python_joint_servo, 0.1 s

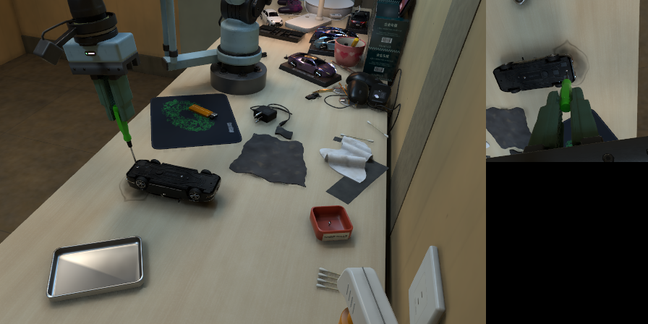R joints 55 37 100 9 92 170, 306 -386 155, 11 11 -99, -70 -70 -15, 14. Camera 901 -485 484, -70 40 -60, 47 88 4
arm.servo_j([0.965, 0.649, 1.742, 0.150, 1.598, 2.959])
arm.gripper.move(0.014)

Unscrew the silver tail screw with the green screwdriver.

arm.servo_j([0.964, 0.652, 1.744, 0.150, 1.597, 2.958])
arm.gripper.move(0.005)
